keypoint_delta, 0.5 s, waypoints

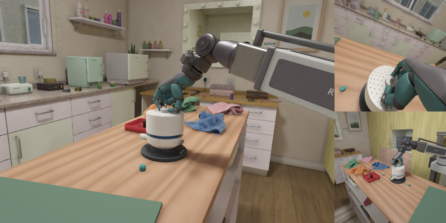R -1 156 679, -14 97 -21, -75 3 66, 7, tips 18 28 104, 18 67 105, 7 32 70, -8 28 65, -17 31 57. Base. Camera 284, 1 22 98, 100 -3 0

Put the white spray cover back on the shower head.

R500510500495501504505500495t500505498i501496498m500499501r500500499l500500501 B500500500
